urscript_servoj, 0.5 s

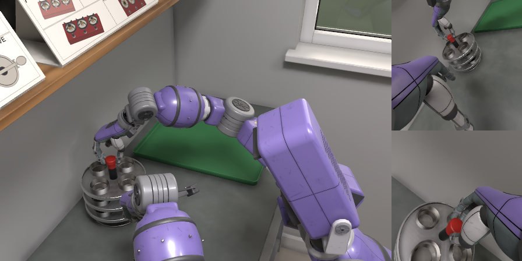R joints 148 58 -92 81 76 -81 40, 623 -369 198, 1 0 -100, 96 -30 1, 25, tips 11 28 124, 25 66 125, 6 69 125, -10 43 56. L joints 140 18 -71 89 95 -77 16, 506 -83 226, 0 0 -100, -51 86 -1, 65, tips 15 8 124, 15 -100 126, 6 -44 74, -10 -40 66. Torso joints 305. Base. Camera 411 591 952, -3 -82 -57, -100 4 0
servoj([2.5885, 1.0098, -1.6034, 1.4211, 1.3237, -1.4170, 0.6979]) # right
rq_move(190) # right
set_thumb([0.011, 0.028, 0.124]) # right
set_index([0.025, 0.066, 0.125]) # right
set_middle([0.006, 0.069, 0.125]) # right
set_ring([-0.010, 0.043, 0.056]) # right
servoj([2.4366, 0.3153, -1.2426, 1.5568, 1.6573, -1.3486, 0.2812]) # left
rq_move(82) # left
set_thumb([0.015, 0.008, 0.124]) # left
set_index([0.015, -0.100, 0.126]) # left
set_middle([0.006, -0.044, 0.074]) # left
set_ring([-0.010, -0.040, 0.066]) # left
set_torso([0.305])
set_base([0.000, 0.000, 0.0000])

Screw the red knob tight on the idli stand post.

servoj([2.5909, 0.9837, -1.6176, 1.4239, 1.2671, -1.4856, 0.8527]) # right
rq_move(228) # right
set_thumb([0.022, 0.057, 0.113]) # right
set_index([0.022, 0.053, 0.121]) # right
set_middle([0.005, 0.053, 0.119]) # right
set_ring([-0.010, 0.042, 0.056]) # right
servoj([2.4368, 0.3135, -1.2430, 1.5546, 1.6571, -1.3487, 0.2807]) # left
set_thumb([0.015, 0.009, 0.124]) # left
set_index([0.015, -0.102, 0.126]) # left
set_base([0.000, 0.000, -0.0002])
